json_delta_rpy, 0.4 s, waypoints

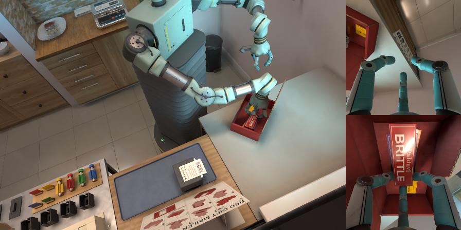R 546 41 844, 0 0 -100, -90 44 0, 31, tips 0 -28 145, 23 15 145, -12 7 141. L 444 278 956, 21 0 -98, -86 48 -18, 42, tips 0 29 146, 25 -15 147, -25 -15 147. Base. Camera 672 -642 1802, -44 37 -82, 79 59 -16

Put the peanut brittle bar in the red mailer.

{"right": {"position": {"x": -0.5, "y": -1.5, "z": 0.1}, "rotation": {"roll": 0.1, "pitch": 0.0, "yaw": -0.3}, "grip": 0.11, "thumb": {"thumb_x": 1.0, "thumb_y": 19.5, "thumb_z": -8.5}, "index": {"index_x": -19.5, "index_y": -22.0, "index_z": -14.5}, "middle": {"middle_x": 2.7, "middle_y": -1.5, "middle_z": -1.6}}, "left": {"position": {"x": 1.7, "y": -2.0, "z": 2.2}, "rotation": {"roll": -0.5, "pitch": -0.1, "yaw": -0.5}, "thumb": {"thumb_x": 0.0, "thumb_y": 0.2, "thumb_z": 0.1}, "index": {"index_x": -0.1, "index_y": 0.0, "index_z": 0.0}, "middle": {"middle_x": 0.0, "middle_y": 0.8, "middle_z": -0.8}}, "base": {"forward": 0.1, "left": 0.0, "turn_left": 0.0}}
